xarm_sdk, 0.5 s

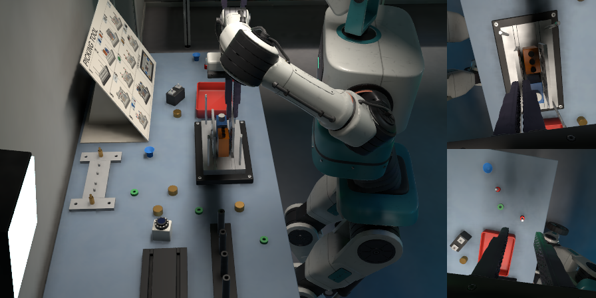R 400 -360 231, 0 0 -100, -98 -20 0, 42. L 354 20 145, 0 0 -100, 98 19 0, 5. Base. Camera 236 1133 981, 9 -75 -65, -99 -14 2
right.set_servo_cartesian([400.2, -359.8, 231.0, -180.0, 0.0, -78.6])
right.set_gripper_position(281)
left.set_servo_cartesian([354.2, 19.6, 144.9, -180.0, -0.1, 101.1])
left.set_gripper_position(34)
base.move(0.0, 0.0, 0.0)

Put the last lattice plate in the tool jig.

right.set_servo_cartesian([400.0, -359.9, 231.1, -180.0, 0.0, -78.6])
left.set_servo_cartesian([354.2, 20.3, 132.0, -180.1, -0.1, 101.1])
left.set_gripper_position(1)
base.move(-0.2, -0.1, 0.0)
